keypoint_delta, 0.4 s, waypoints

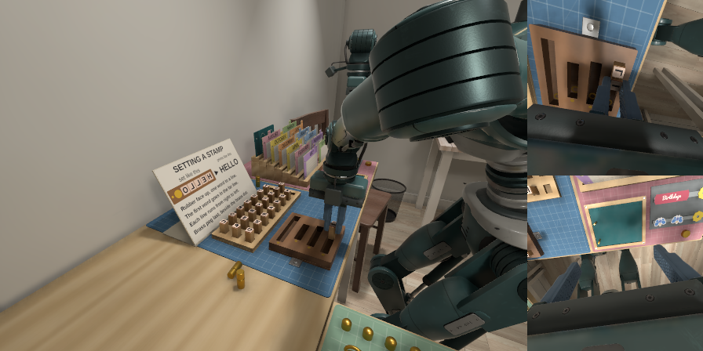R 273 156 791, 0 100 0, 38 0 92, 110. L 155 339 482, 0 100 0, 88 0 -47, 15. Base. Camera 387, 0 40 91, 100 1 0

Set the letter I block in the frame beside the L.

R500500500 L500507501487501507514501493 B500500500
